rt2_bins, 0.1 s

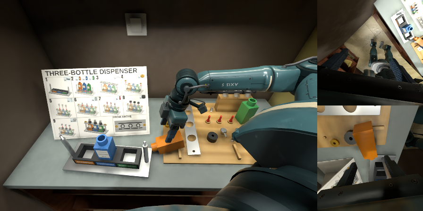R 366 -271 121, 10 22 -97, -91 41 0, 72. L 331 253 542, 0 0 -100, 0 -100 0, 110. Base. Head -35 41. Camera 98 -48 549, 61 -43 -66, -58 -82 0

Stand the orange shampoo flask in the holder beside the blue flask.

0 128 128 125 128 128 128 89 128 128 128 128 128 128 0 128 128 128 128 128
